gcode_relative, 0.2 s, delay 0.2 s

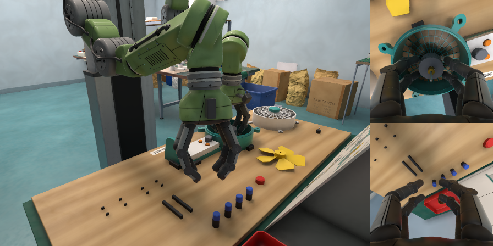R 601 -201 111, 17 -12 -98, 56 83 0, 30, tips 18 -23 147, 18 23 147, -18 23 146, -18 -23 147. L 427 88 54, 0 0 -100, -33 -94 0, 48, tips 19 32 146, 18 -32 147, -18 -32 146, -18 32 147. Base. Camera 853 -475 351, -70 61 -37, 67 75 -2

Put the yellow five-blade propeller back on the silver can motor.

T2 G91 G1 X3.0 Y-1.3 Z17.5 A0.5 B0.2 C5.2 S48.0
T2 M100 (thumb) -0.2 -1.3 0.0
